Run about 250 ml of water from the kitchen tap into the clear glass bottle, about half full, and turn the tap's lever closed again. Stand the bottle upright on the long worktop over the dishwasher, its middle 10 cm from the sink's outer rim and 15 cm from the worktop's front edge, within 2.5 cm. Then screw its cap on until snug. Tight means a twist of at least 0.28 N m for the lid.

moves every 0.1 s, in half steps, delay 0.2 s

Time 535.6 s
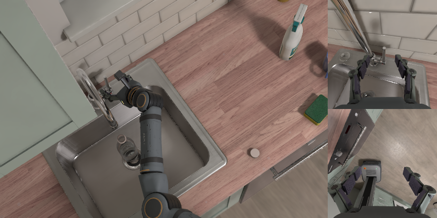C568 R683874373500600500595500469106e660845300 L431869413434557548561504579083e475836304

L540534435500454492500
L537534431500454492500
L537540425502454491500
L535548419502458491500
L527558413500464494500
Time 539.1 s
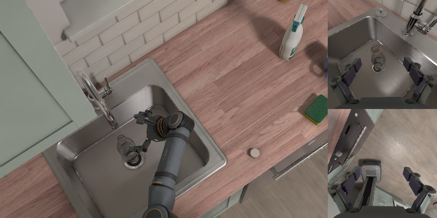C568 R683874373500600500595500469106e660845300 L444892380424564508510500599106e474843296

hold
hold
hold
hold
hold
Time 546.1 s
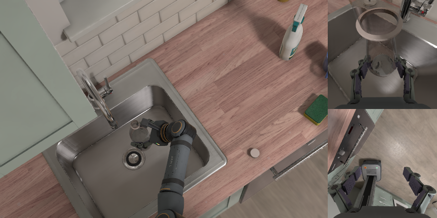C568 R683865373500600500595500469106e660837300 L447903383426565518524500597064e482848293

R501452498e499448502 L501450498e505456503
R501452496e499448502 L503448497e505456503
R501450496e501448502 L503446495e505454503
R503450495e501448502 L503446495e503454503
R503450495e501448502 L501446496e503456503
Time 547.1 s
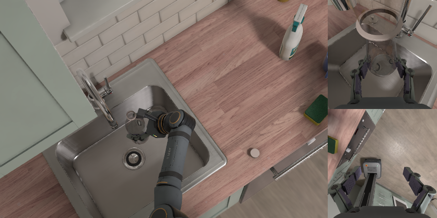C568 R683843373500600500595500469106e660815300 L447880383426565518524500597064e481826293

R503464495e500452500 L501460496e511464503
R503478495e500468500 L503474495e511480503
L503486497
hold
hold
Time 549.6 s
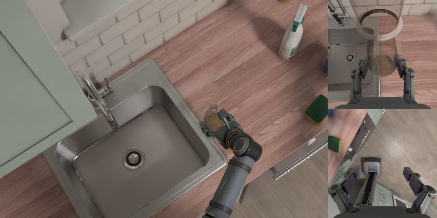C568 R683835373500600500595500469106e660805300 L516873385461565565586500551064e503837274

L593516498501528498500
L566528498501518498500
L541532497
L522530498
L512520497
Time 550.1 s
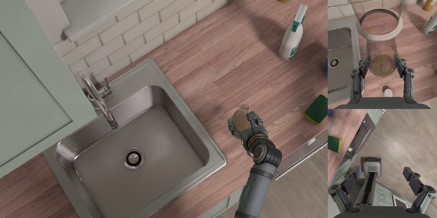C568 R683835373500600500595500469106e660805300 L538877386476564573595500532064e523843267

L505510496
hold
hold
hold
hold
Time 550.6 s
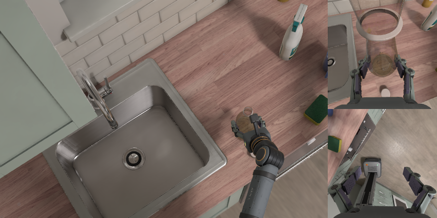C568 R683835373500600500595500469106e660805300 L540881386477565573595499531064e527844267

L501496498
L501496498500500500540
L501496498500500500540
L501496498500500500540
L499498496500500500540
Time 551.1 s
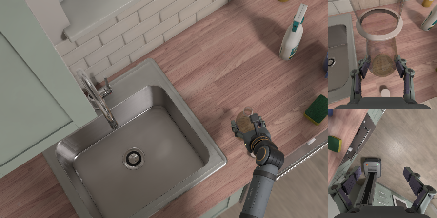C568 R683835373500600500595500469106e660805300 L540881386477565573595499531065e527844267

hold
hold
hold
hold
hold
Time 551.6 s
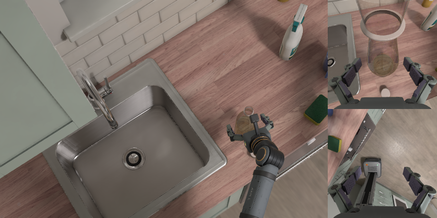C568 R683835373500600500595500469106e660805300 L540881386477565573595499531106e527844267

hold
L504498491498500501500
L508498477496500499500
L513500459491498496500
L521502442486496496500
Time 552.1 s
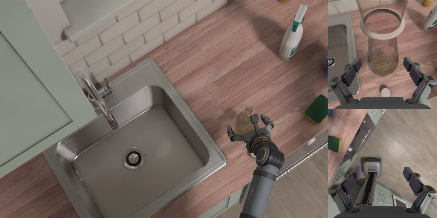C568 R683835373500600500595500469106e660805300 L540881385477565572595500531106e527844267

L525512428479496493500
L533528420474494491500
L533542420470494490500
L531550427470494488500
L526548438472494489500
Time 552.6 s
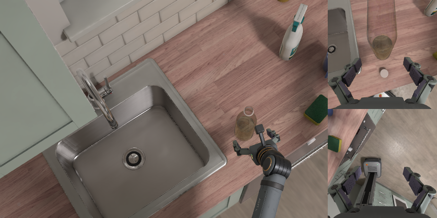C568 R683835373500600500595500469106e660805300 L546885371478576562594500534106e532843259

L520540453479496491500
L513526467486498494500
L507512481
hold
hold
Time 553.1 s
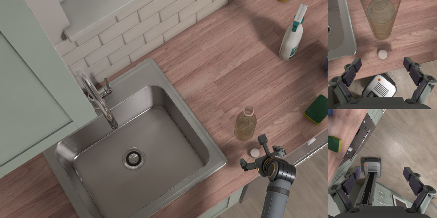C568 R683835373500600500595500469106e660805300 L551894359482586547593500537106e538843254

hold
hold
hold
hold
L496500499
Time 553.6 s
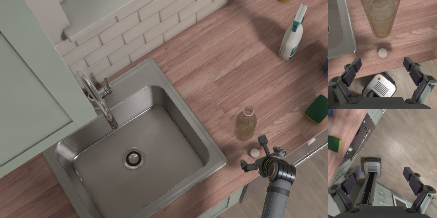C568 R683835373500600500595500469106e660805300 L551894359482587546593500537106e538843254

hold
hold
hold
L499508504500498500460
L496520509500498500460
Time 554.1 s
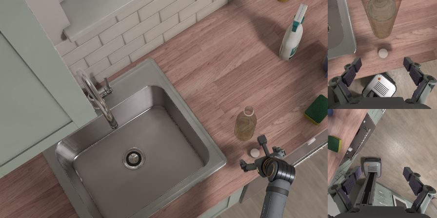C568 R683835373500600500595500469106e660805300 L551894359482587546593500537106e537843254

L494528514500500500460
L494528516500500500460
L494528514500500500460
L493524512500500500470
L496516507
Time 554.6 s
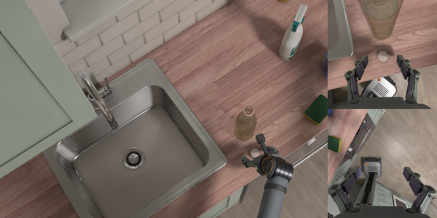C568 R683835373500600500595500469106e660805300 L550900362481587546593500538071e536843258

L499506502500500500500
hold
hold
hold
hold
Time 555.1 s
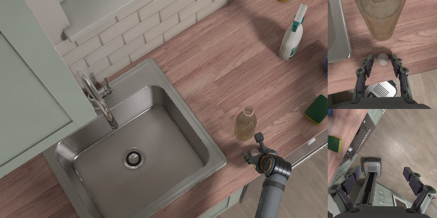C568 R683835373500600500595500469106e660805300 L549902364481587546593500538048e535844260

L499498498500500500460
L499498498500500500460
L499498498500500500460
hold
hold
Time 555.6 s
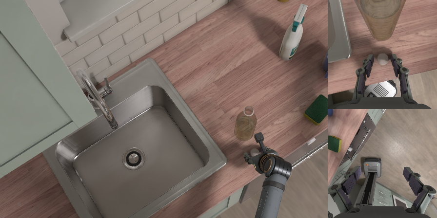C568 R683835373500600500595500469106e660805300 L549902364481587546593500538048e535844260

L499498498500500500460
L499498498500500500462
hold
hold
hold
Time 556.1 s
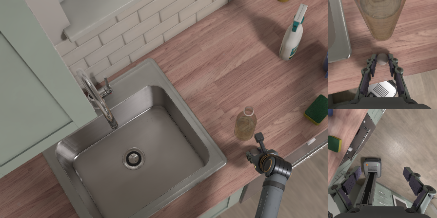C568 R683835373500600500595500469106e660805300 L549902364481587546593500538030e535844260

hold
hold
L498480501502498499500
L497458503504494499500
L496430507504490501500
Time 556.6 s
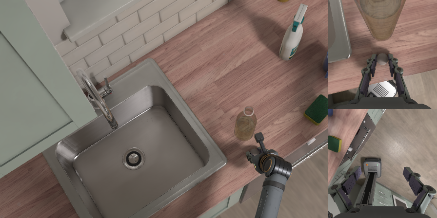C568 R683835373500600500595500469106e660805300 L549902364481587546593500538030e535844260

L495412510504488501500
L492392515506484500500
L490380517508482500500
L491374519510480499500
L489374520511478501500
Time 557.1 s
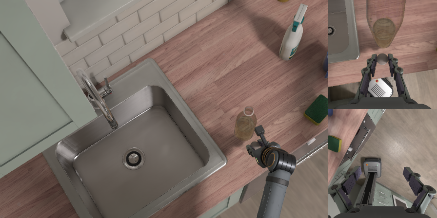C568 R683835373500600500595500469106e660805300 L548884366478585547589498546030e537844261

L489374520510478499500
L490372522510476499500
L490372522512476499500
L488378524512476499500
L480406541512474499500
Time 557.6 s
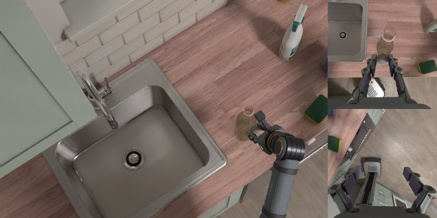C568 R683835373500600500595500469106e660805300 L546856371470582550580493559030e543844270

L473442558512474499500
L470482556510480497500
L476506540
L487512518504496499500
L495506504
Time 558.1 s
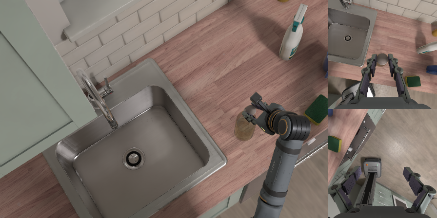C568 R683835373500600500595500469106e660805300 L541841381463578550568486572030e543842288

hold
hold
hold
hold
hold
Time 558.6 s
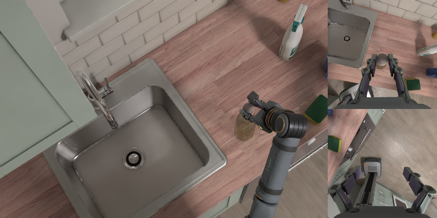C568 R683835373500600500595500469106e660805300 L540843383462577551567485573030e540842289

hold
hold
hold
hold
L499498498
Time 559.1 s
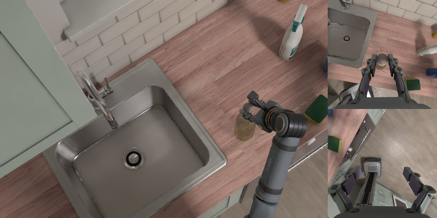C568 R683835373500600500595500469106e660805300 L540843383462578551567485573030e540842289

hold
L501500498
L505504495500502500500
L506506492
L504506493
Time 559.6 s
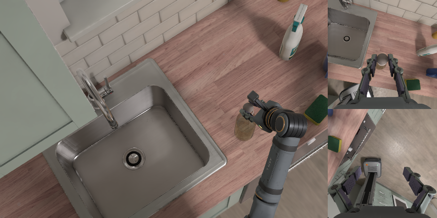C568 R683835373500600500595500469106e660805300 L541843383462578551567485573030e540842289

L501506496
L500504500
L499500502
L499498504
L499498504496500499500
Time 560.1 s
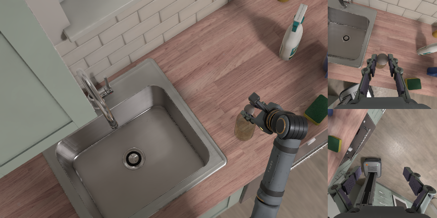C568 R683835373500600500595500469106e660805300 L541845383463578551568486572030e541843287

L499500504485500500500
L499500504475500499500
L498500507468500499500
L499502504472500498500
L498506501483500499500
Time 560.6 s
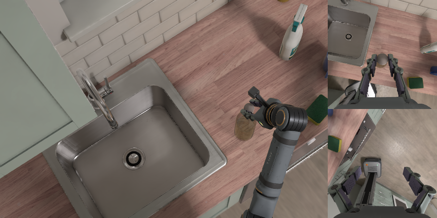C568 R683835373500600500595500469106e660805300 L541845384463583542568493573030e540841293

L499510496
L500510494
L500510494
L500512494
L499498498
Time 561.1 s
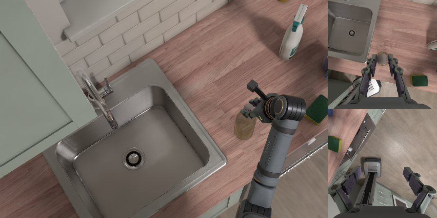C568 R683835373500600500595500469106e660805300 L541847385463587534568500574030e539839299

hold
hold
hold
hold
hold
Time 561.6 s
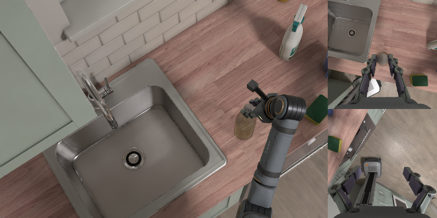C568 R683835374500600500595500469106e660805300 L541847385463587534568500574030e539839299

L499504496500514500500
L497508497500530500500
L497508497500552500500
L495508497500568500500
L495508497500578500500
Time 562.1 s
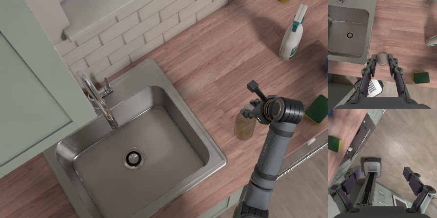C568 R683835373500600500595500469106e660805300 L541847384467587538576500565030e536839298

L495508497500582500500
L495508497500584500500
L495508497500584500500
L495508497500582500500
L495508497498582501500
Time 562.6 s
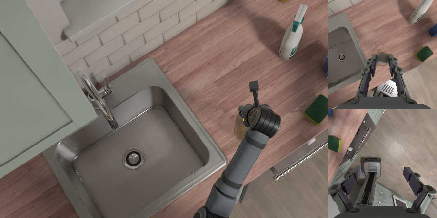C568 R683835373500600500595500469106e660805300 L541847384495586550599500510030e509835294

L495508497498582501500
L495508497498582501500
L495508497498582501500
L496508499498582501500
L496508499498582501500
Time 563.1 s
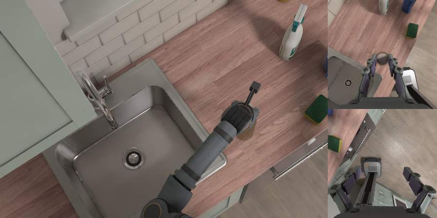C568 R683835373500600500595500469106e660805300 L540847384526586544586500449030e478810295

L496508499500582500500
L496508499501582502500
L496508499501582502500
L498508499501582502500
L499508498501580502500
